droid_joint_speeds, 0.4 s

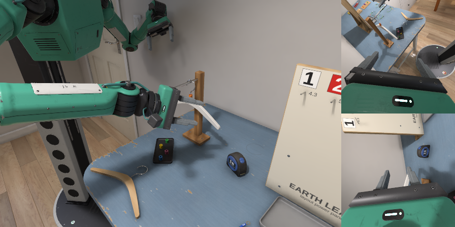R joints 25 75 -55 122 -13 -24 -17, 572 -320 249, 87 33 -36, -27 -29 -92, 50. L joints 9 48 -4 138 88 -83 123, 397 185 343, 14 -73 -67, -92 16 -37, 110. Torso joints 784. Camera 572 -858 554, -12 86 -50, 99 11 -4

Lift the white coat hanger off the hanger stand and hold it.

[-0.63, -0.69, 0.46, -0.18, -0.60, 0.04, 0.81, 0.55, 0.00, 0.00, 0.00, 0.00, 0.00, 0.00, 0.00, 0.00, 0.000]
